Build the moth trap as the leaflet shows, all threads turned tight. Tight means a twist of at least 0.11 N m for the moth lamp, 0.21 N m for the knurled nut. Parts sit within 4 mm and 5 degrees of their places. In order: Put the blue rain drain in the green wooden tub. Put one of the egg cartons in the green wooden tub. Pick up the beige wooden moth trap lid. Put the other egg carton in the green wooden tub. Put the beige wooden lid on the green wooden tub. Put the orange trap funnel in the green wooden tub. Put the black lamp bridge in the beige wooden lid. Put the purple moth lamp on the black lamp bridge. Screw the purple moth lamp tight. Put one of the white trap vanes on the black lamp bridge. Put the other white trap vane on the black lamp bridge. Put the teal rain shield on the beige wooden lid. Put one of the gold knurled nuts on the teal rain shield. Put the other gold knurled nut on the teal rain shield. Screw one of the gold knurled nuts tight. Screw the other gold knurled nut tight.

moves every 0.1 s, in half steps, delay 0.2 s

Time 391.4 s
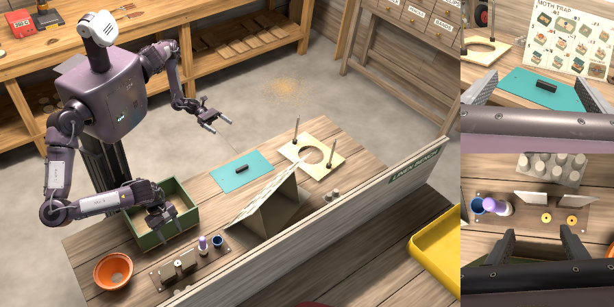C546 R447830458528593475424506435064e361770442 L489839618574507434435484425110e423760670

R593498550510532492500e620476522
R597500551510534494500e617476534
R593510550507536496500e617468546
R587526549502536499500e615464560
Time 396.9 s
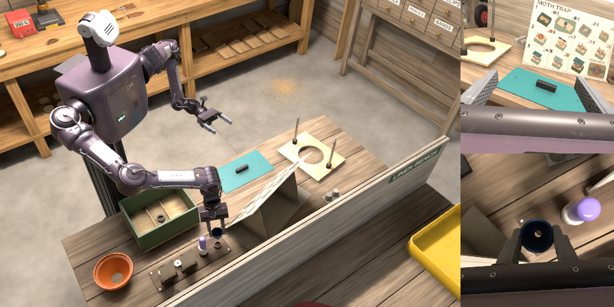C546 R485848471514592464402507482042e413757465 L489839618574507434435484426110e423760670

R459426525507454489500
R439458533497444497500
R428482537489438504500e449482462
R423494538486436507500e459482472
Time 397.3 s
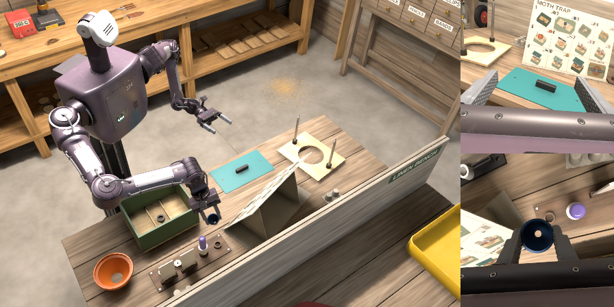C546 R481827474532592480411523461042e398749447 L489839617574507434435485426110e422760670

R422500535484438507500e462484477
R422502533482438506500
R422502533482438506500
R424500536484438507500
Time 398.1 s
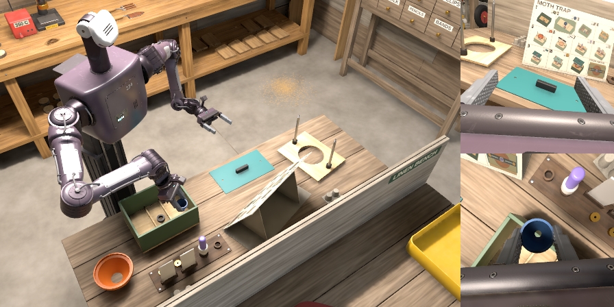C546 R446827491538592494487500401042e377744435 L489839618574507434435484426110e423760670

R428562537502436499500
R432570536507436497500e433512495
R439574531507444496500e453512499
R449576527507452496500
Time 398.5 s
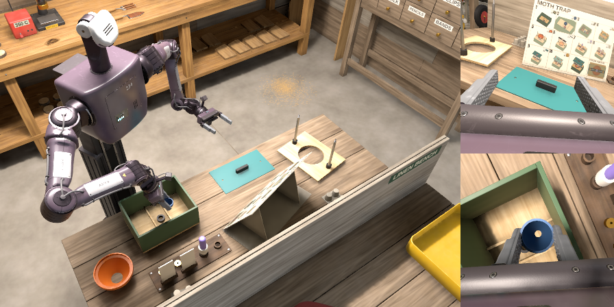C546 R433836499537592508528497404042e365747433 L489839618574507434435484426110e423760670

R463570518505466497500
R480560508502482499500
R491538502
R496516501500498500500
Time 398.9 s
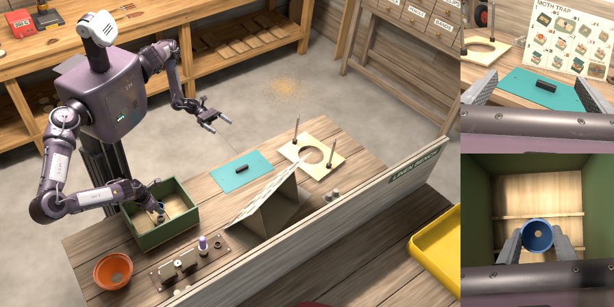C546 R422853505534591525560500420042e359751434 L489839618574507434435484426110e423760670

hold
hold
R500502500
R502506499
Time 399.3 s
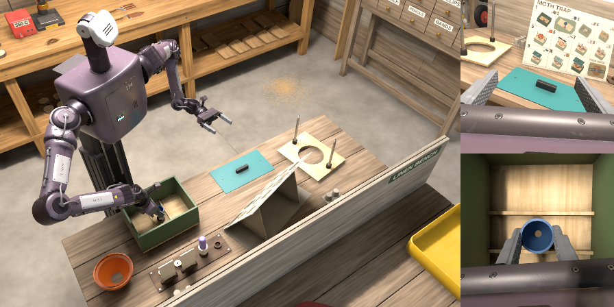C546 R421858505533591527562500422042e360753435 L489839618574507434435484426110e423760670

R500514498
R498522500
R498526500
R498522500
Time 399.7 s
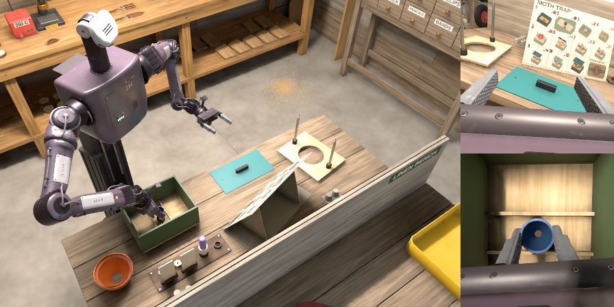C546 R422860505533591527562501422042e361755435 L489839618574507434435484426110e423760670

R498514500
hold
hold
hold
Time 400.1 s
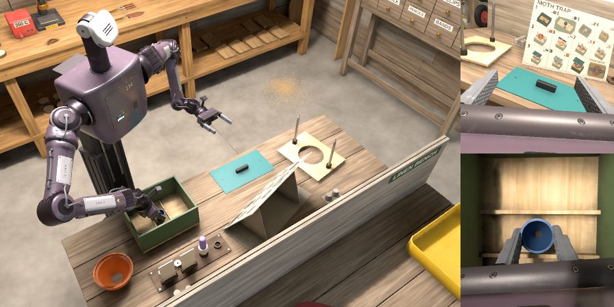C546 R422864505533591527562500422042e362757436 L489839618574507434435484426110e423760670

R496498499500500500522
hold
hold
hold
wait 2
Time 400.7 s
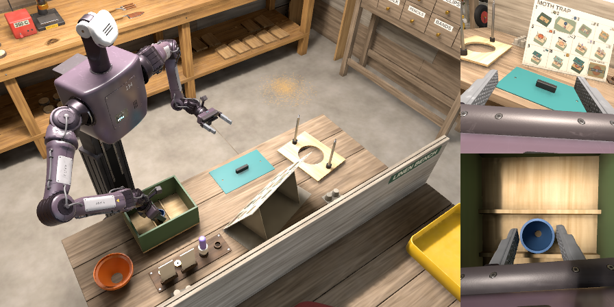C546 R421864505533591527562500422060e362756436 L489839618574507434435484426110e423760670

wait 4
R500500500
hold
hold
hold
R498482500
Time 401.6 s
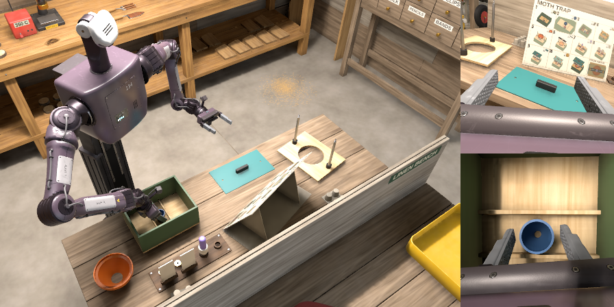C546 R422864505533591527562500422064e362757436 L489839618574507434435484426110e423760670

R498460500
R498444500
R498434500500502500521
R499424498494512501500
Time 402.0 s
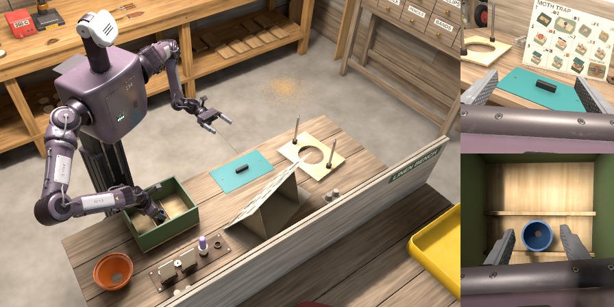C546 R422859505533591527562500422064e360754435 L489839618574507434435484426110e423760670

R499420494485522501500e504470493
R505428487481532502500
R514436476481542502500
R536452453488548499500
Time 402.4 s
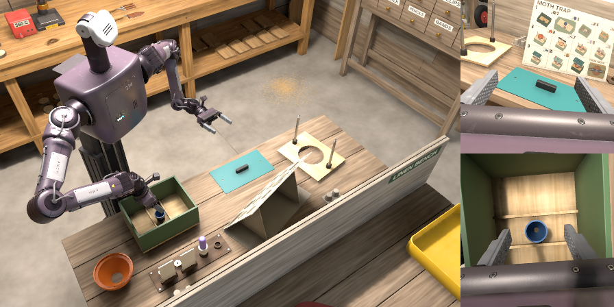C546 R422842504535592516553495415082e358748433 L489839618574507434435485426110e423760670

R555470431494550499500
R562488420500548498500
R564496418505544497500
R565500417507542496500e506490499
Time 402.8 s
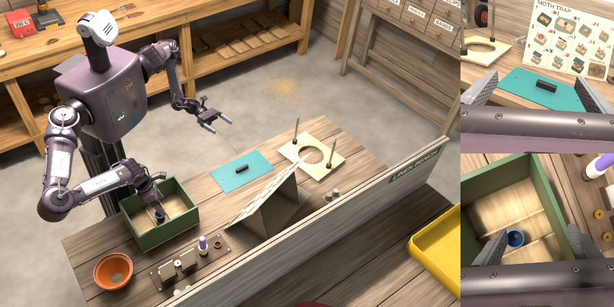C546 R433833490537593495516489402085e366745433 L489839618574507434435484426110e423760670

R564498418507542496500
R562498420505542495500
R562498418505540495500
R556500417507540496500
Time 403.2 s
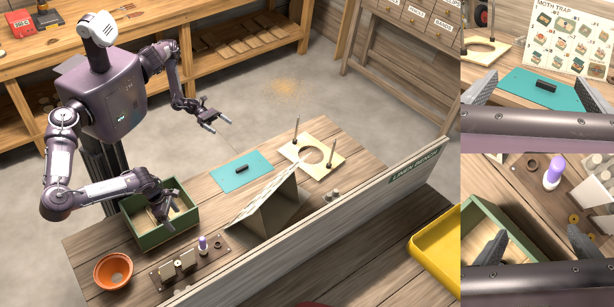C546 R445833474537592489487494401085e367744433 L489839618574507434435484426110e423760670

R553500414508540494500
R551500411508540494500
R548502409508540494500
R542510409508544494500e527504508
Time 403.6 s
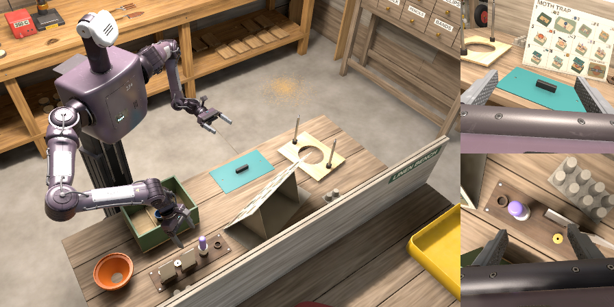C546 R458834455536592483458500409085e370744433 L489839618574507434435484426110e423760670

R533524409507546497500
R520542412506548501500
R506558419505548505500
R496566429504546509500
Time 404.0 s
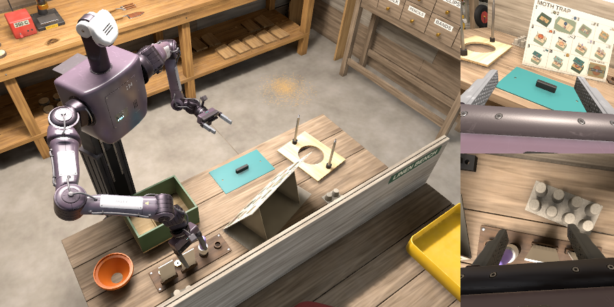C546 R467837435531592477430506429085e376746435 L489839618574507434435485426110e422760670

R491566440504542511500
R490554457502534511500
R490538471501524506500
R493520484501512502500
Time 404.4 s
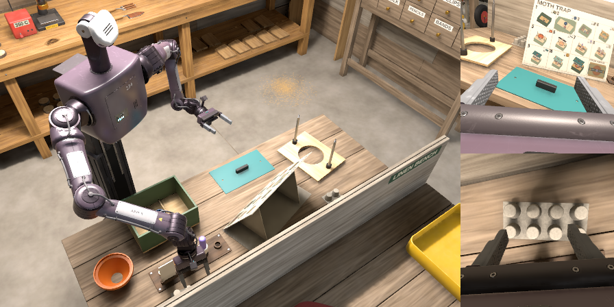C546 R467853420514595472409501459085e389754443 L489839618574507434435484425110e422760670

hold
hold
hold
R496524499498500500500
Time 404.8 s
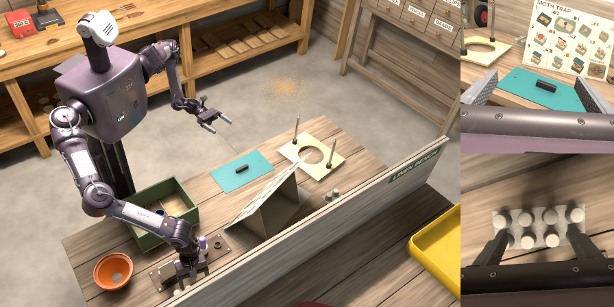C546 R466856418511595472407501464085e392756445 L489839618574507434435484426110e422760670

R496548501
R496556501
R498548500
R496542501
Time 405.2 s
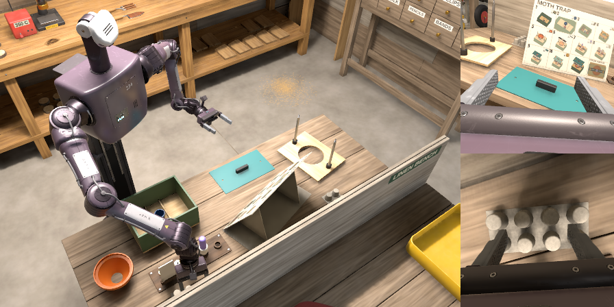C546 R466863418511595471407500464085e393759447 L489839618574507434435484426110e422760670

R496532499
R496518499
R498504500500500500500
hold
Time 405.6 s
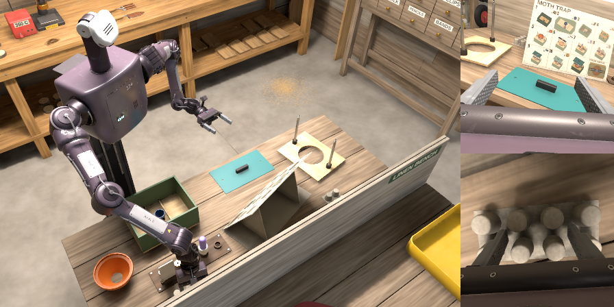C546 R466872418512595471407500464085e397764453 L489839618574507434435484426110e422760670

R498498501500500500497
R498498501500500500496
hold
R498498500500500500497
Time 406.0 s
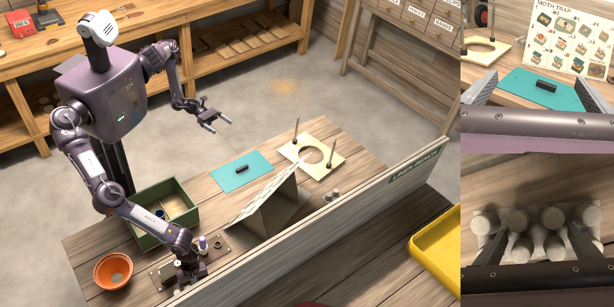C546 R466872418511595471407500464085e397764453 L489839618574507434435484426110e422760670

hold
R496498499500500500497
hold
R498498500500500500497
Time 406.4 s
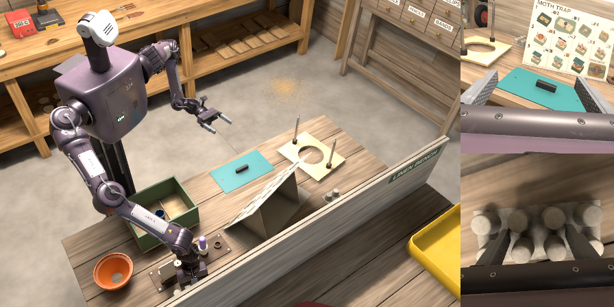C546 R466872418511595471407500464075e397764453 L489839618574507434435484426110e422760670

hold
R498498501500500500497
hold
R496498499500500498497
